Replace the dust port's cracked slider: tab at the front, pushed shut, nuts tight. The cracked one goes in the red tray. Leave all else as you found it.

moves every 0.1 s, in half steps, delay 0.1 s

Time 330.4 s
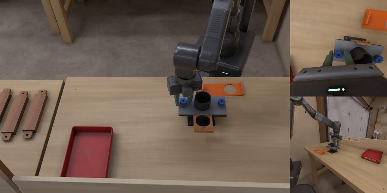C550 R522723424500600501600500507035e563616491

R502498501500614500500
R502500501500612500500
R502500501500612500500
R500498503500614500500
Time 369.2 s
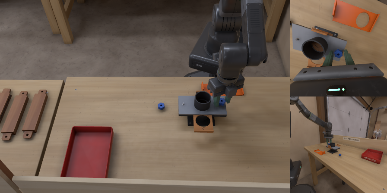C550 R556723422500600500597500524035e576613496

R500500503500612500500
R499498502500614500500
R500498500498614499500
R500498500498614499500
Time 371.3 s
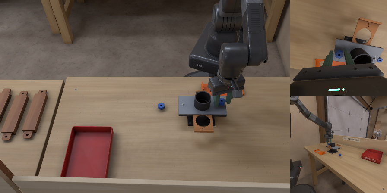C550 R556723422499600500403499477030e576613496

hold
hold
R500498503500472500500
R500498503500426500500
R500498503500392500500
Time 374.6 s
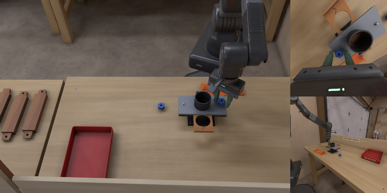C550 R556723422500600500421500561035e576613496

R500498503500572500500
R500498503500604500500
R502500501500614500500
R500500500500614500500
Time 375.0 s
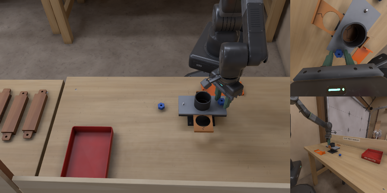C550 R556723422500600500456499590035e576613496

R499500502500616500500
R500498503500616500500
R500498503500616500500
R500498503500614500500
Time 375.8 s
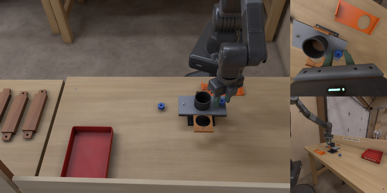C550 R556723422500600500595500531035e576613496

R500498503500614500500
R500500503500614500500
R500498500500616500500
R500498500500616500500
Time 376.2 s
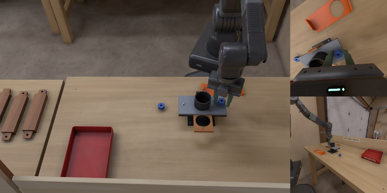C550 R556723422500600500586500449035e576613496

R499498502500616500500
R500500503500614500500
R500500503500614500500
R500498503500616500500
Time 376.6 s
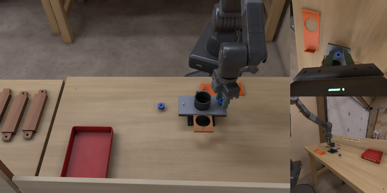C550 R556723422500600500518500402035e576613496

R499498502499616502500
R500498500499590502465
R502500501500544500500
hold
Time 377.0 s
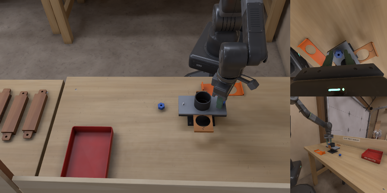C550 R556723422500600500442500418035e576613496

hold
hold
hold
R500498503500476500500
R500498503500430500500
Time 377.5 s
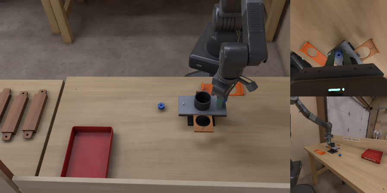C550 R556723422500600500438500421025e576613496

R500498503498398499500
R499498502498390499500
R499498502500388500500
R500498500500388500500
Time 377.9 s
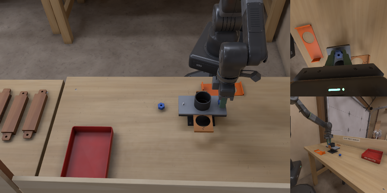C550 R556723422500600500498500400025e576613496

R500498500500388500500
R500498500500388500500
R500498500500388500500
R500498500500388500500
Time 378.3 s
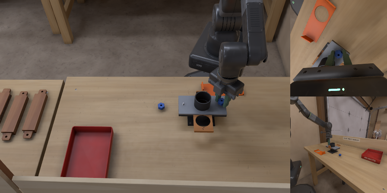C550 R556723422500600500573500431025e576613496

R500498500500386500500
R501498498500386500500
R501498498500388500500
R501498498500388500500
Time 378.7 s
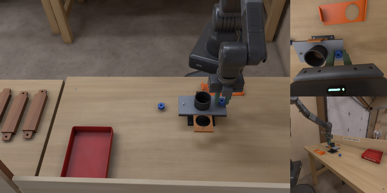C550 R556723422500600500600500508025e576613496

R501498498500388500500
R503498500500388500500
R503498500500388500500
R503498500500388500500
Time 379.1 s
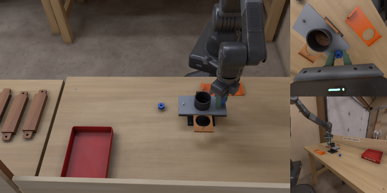C550 R555723422500600500561500579025e576613496

R503498500500388500500
R503498500500386500500
R504498501500386500500
R504496501500388500500
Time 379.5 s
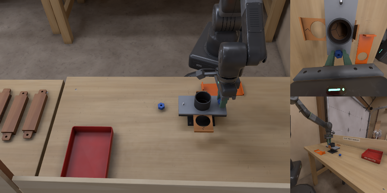C550 R555723422500600500482500598025e576613496

R503494503502388501500
R503494503500388500500
R503496503500412500500
R502496501500456500500
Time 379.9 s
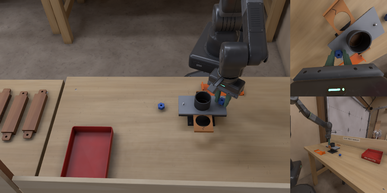C550 R556722422499600500415499553025e576613496

hold
hold
hold
R502486504500518500500
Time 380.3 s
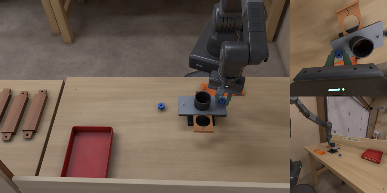C550 R556722422499600500406499535025e576613496

R506476502498540499500
R514482502498568499500
R523498501500594500500
R530512499500606500500
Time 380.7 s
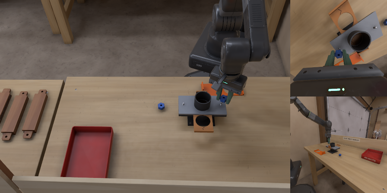C550 R557719422500600499420500560025e577612499

R534520501498610499500
R537528500498612499500
R538532499500612500500
R538534499500610500500
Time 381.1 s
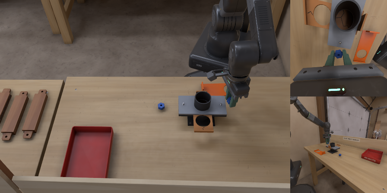C550 R564723421500600499489501599025e579612497

R537536500498610499500
R534540501498612499500
R531542501498610499500
R523536501500598500500
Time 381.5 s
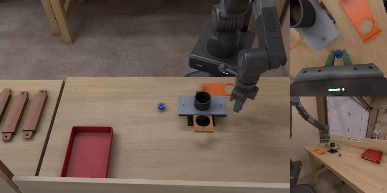C550 R572731421499600500565501576025e582614493

R516530500501578498500
R507526501498548499500
R502524501498522499500
R497514503
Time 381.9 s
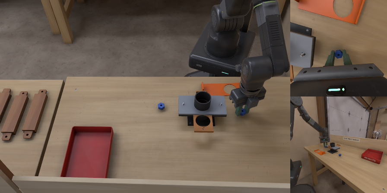C550 R576739421499600500596501528025e584616488

hold
R499500502
hold
R499500502500500500512
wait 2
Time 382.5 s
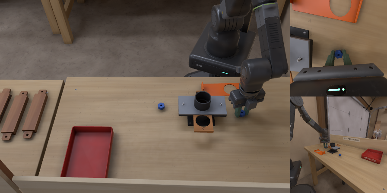C550 R576740421500600500597500525025e584617487

hold
hold
hold
R500494503
R500474503500504500500
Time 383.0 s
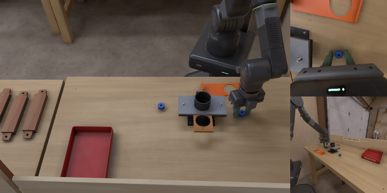C550 R576741421500600500597500525037e584617487

R499452502496514499500
R489432504488544495500
R476424509481576488500
R461428517477598480500
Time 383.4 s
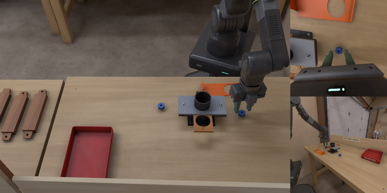C550 R575732421501600496599499510037e583614494

R450438520477606475535
R442450524478608467500
R438460525481608462500
R435468525483606456500
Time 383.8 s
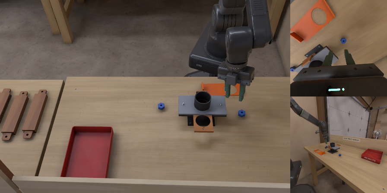C550 R565718425509597475577478441047e578608513

R435474523485602450500
R436478521488600444500
R436484521489596440500
R439488518491592434500
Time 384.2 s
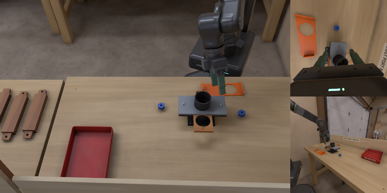C550 R551712430516588455502454411072e575606524

R443494514493590430500
R452500506494584425500
R463506500494576425500
R477508490497560436500
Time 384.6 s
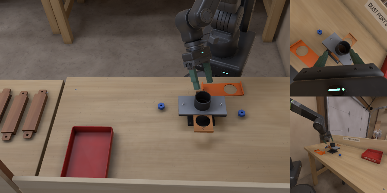C550 R539711433522574437427470439072e572606525

R489510488498542453500
R499506492498522475500
hold
hold
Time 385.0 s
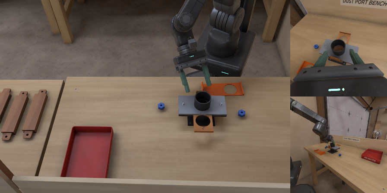C550 R536713431524564427405500468072e567607520

hold
R506512484
R511526470500498503500
R513534461
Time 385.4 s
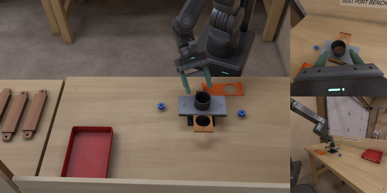C550 R537714428525564427405500468072e567608519

R515534462
R512528468
R509520478
R506512487
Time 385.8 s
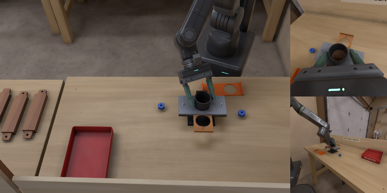C550 R539721421524565428405499468072e563610510

R504506493
hold
hold
R499498502500500500460
R500500500500500500460
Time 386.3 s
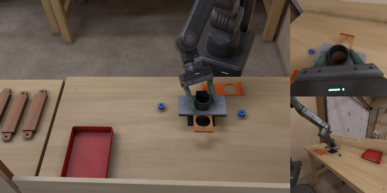C550 R540723419524564428405499468072e562610508

R502500501500500500460
hold
R500498503500500500460
R500498500500500500490
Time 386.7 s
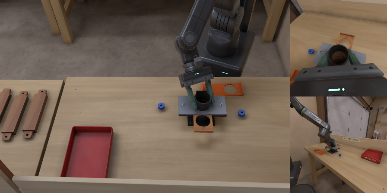C550 R540723419524565428405499468058e562610508

R500498500500500500490
R502498501500500500490
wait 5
R500480500
R499460502
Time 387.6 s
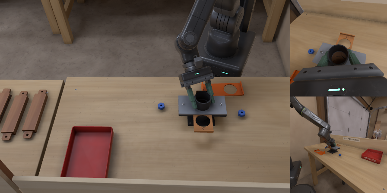C550 R540723419524565428405500468058e562610508

R497450503500502500500
R489448501500504500500
R457450494500510500500
R421456490500516500500
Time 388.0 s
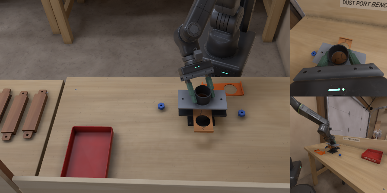C550 R539713419524565427405500469058e566608514

R396474486499520502500
R386494485499520502500
R384514483498518499500
R387528486500518500500
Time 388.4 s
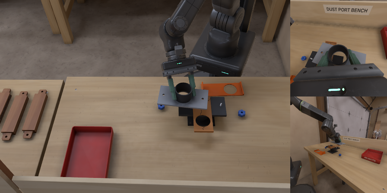C550 R518707416514565425402499481058e561609512

R393544489499518502500
R403558489499516502500
R419576490500514500500
R437586493500514500500
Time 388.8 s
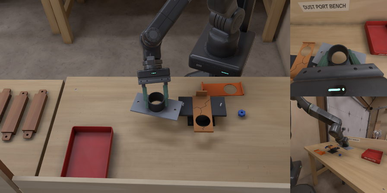C550 R495717413505564423400500494058e547616502

R463580497500512500500
R484564500
R499544502500502503500
R503528503
